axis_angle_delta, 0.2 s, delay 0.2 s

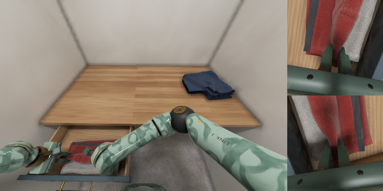R 283 170 749, 19 21 -96, 98 0 20, 12. L 283 394 754, 18 -21 -96, -98 1 -19, 13. Base. Head 0 46. Camera 167 0 1325, 70 0 -72, 0 -100 0

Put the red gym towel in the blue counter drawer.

right position: -0.1 0.0 -0.1; rotation: -0.14 0.99 0.01 0.7; gripper: 0.8
left position: -0.1 0.0 -0.1; rotation: 0.28 0.94 0.22 0.2; gripper: 0.7
base: 0.0 0.0 0.0
